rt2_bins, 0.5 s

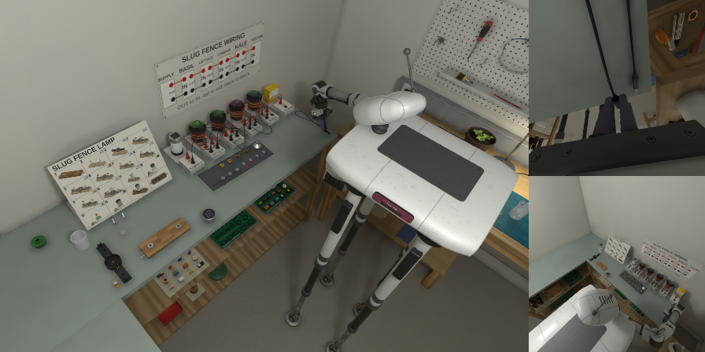R 557 -401 903, -43 6 -90, -13 -99 0, 10. Base. Camera -95 968 2166, 39 -53 -76, -74 -67 9

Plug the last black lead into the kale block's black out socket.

0 166 144 182 119 58 134 254 128 128 128
